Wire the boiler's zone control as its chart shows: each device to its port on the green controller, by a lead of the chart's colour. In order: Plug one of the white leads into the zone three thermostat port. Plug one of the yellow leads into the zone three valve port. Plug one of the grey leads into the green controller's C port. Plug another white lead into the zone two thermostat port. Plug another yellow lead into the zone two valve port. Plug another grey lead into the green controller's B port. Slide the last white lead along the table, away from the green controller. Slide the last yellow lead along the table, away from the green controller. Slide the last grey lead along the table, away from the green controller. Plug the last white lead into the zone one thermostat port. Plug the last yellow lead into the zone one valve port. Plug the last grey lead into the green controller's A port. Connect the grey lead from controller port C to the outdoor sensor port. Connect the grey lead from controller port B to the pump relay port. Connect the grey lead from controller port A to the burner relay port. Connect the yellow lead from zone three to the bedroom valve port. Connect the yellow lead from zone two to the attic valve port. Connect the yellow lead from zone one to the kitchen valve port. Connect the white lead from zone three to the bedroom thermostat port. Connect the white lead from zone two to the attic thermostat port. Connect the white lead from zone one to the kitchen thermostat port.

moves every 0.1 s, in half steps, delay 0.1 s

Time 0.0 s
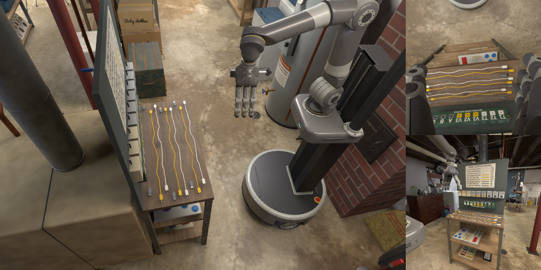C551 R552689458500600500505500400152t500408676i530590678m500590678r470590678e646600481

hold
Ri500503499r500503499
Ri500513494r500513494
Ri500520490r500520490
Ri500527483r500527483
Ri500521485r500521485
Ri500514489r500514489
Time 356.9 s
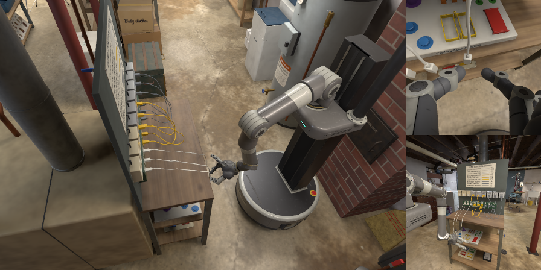C551 R528844450429569512512496599027t500474676i530624657m500524678r470622659e564699429

R471504491500510500500
R476502496
R485502498
R491500498
hold
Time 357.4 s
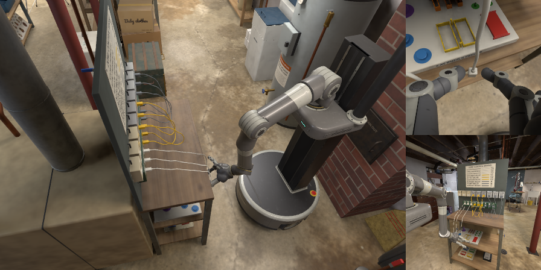C551 R522845448429569516519496598027t500474676i530624657m500524678r470622659e564699429

hold
hold
R498502501502500499500
R498502501503500497500t500504500m500496500r500502498
Rm500495500
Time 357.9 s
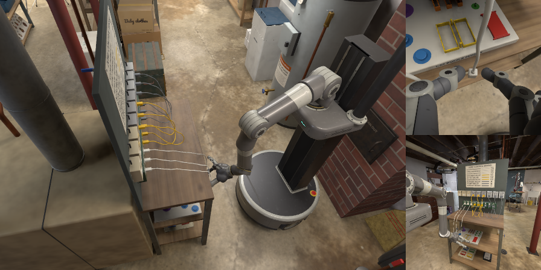C551 R521846448430569517519495598026t500474676i530624657m500524678r470622659e564699429

Rt500504500m500495500
Rt500504500m500495500r500503497
Rt500504500m500495500
Rt500504500m500495500
Rt500504500m500495500
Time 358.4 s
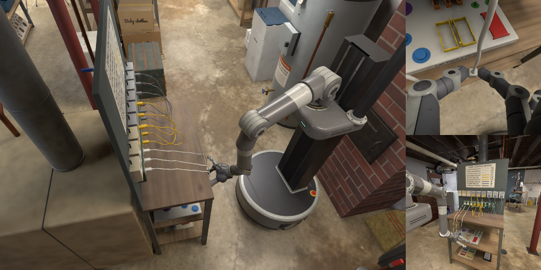C551 R521846448430570517519494598013t500480676i530624657m500517678r470621661e564699429

Rt500504499i500499501m500493497
Rt500512495i500495505m500480491r500500499
Rt500521491i500493506m500468484r500497503
R501498502500498500500t500522490i500493506m500467482r500494505
R505494505502494501500i500492506r500494505
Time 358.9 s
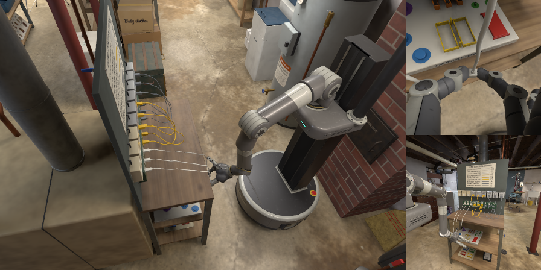C551 R521846448430570517519494598008t500482675i530619662m500514678r470617664e564699429

R510488508506488500500i500492506r500493505
R520478513512478499500i500492506
R531466521516470500500i500492505r500496503
R538458527521462500500i500493505r500495503
R541454530523456500500
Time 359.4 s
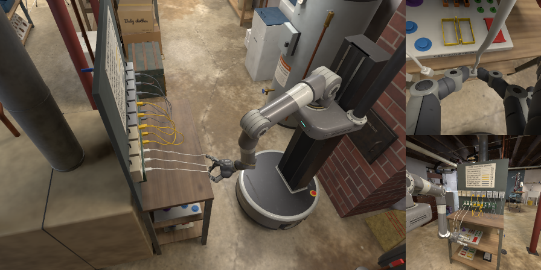C551 R527839452428568510499484599008t500482675i530607670m500514678r470609669e564696427

R541452528525454499500i500496502r500499501
R537450529525454499500i500502499r500497501
R525444524525454501500i500502498r500497501e515480473
R514438521525454501500i500499500r500498501e515474473
R506434515525454499500i500498501r500495502e516468475
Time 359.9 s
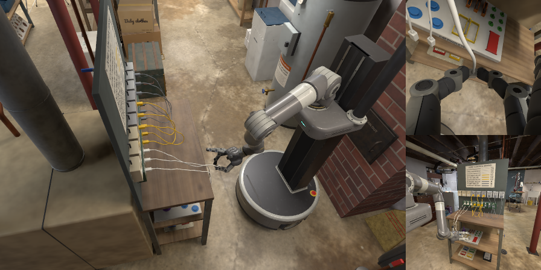C551 R536825459427568494457462582008t500482675i530606671m500514678r470603673e567691421

R499430513525454499500i500495502e516464477
R495430512525454499500e517464479
R493428512525454499500i500496502r500495502e520464476
R493428512523454500500i500495502
R492428510523454502500
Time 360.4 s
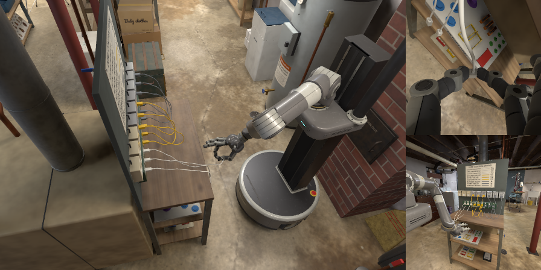C551 R536805462434573479427447544008t500482675i530600674m500514678r470596675e572680413

R492430510525454501500e526472474
R494430510525454499500e531480471
R494428510525456499500e530476473
R492428510525456499500e527478478
R492430510523454500500e525490479
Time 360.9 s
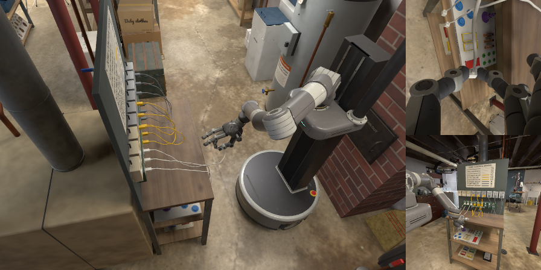C551 R535785465446579471419442495008t500482675i530595676m500514678r470595676e580672406

R493430506523454500500
R490432501523458500500
R483432490523460502500e540494470
R471438471522464506500e554504462
R463444450520468511500e568506454
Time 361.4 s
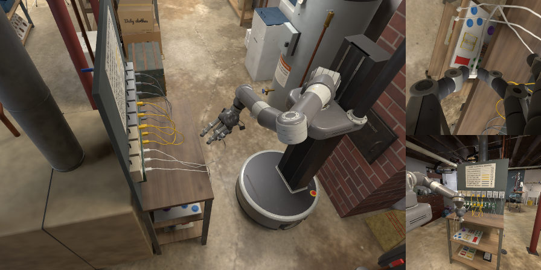C551 R532765464458586470431449449008t500482675i530595676m500514678r470595676e589669399

R455448436518474514500e575508456
R448448425517478516500e581512457
R447450419517478516500e577518464
R447450421517476516500e567522471
R447450421517476518500e560522477
